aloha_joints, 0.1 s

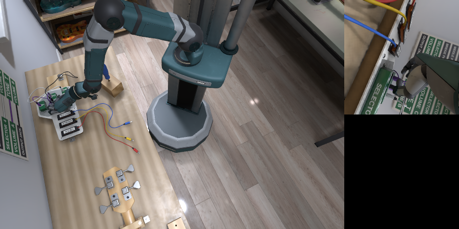R joints 49 52 108 -52 -71, 476 -519 870, 3 -90 -43, 100 0 6, 10, tips 17 29 107, 17 65 108, 6 43 74. Torso joints 620. Base. Camera 697 146 1712, -41 -13 -90, -36 93 3
[0.855, 0.903, 1.878, -0.903, -1.242, 0.11, 0.017, 0.029, 0.107, 0.017, 0.065, 0.108, 0.006, 0.043, 0.074, 0.620, 0.000, 0.000, 0.000]

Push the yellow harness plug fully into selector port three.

[0.835, 0.837, 1.958, -0.918, -1.242, 0.10, 0.017, 0.029, 0.107, 0.017, 0.064, 0.108, 0.006, 0.044, 0.074, 0.620, 0.000, 0.000, 0.000]
